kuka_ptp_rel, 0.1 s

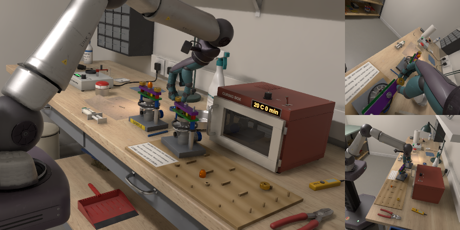R joints -10 40 -11 67 44 83 -108, 584 148 163, 0 0 -100, -17 99 0, 18, tips 15 30 124, 24 63 126, 6 63 125, -9 41 58, -21 41 53. Torso joints 665. Base. Camera -97 -702 456, 58 75 -31, 80 -59 7

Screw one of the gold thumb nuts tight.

PTP_REL {A1 -1.07, A2 -1.44, A3 -1.61, A4 2.62, A5 1.56, A6 -3.10, A7 2.48}
GRIP(3.1)
SET_thumb({thumb_x 0.0, thumb_y 1.1, thumb_z 0.0})
SET_ring({ring_x -0.9, ring_y 0.5, ring_z -1.0})
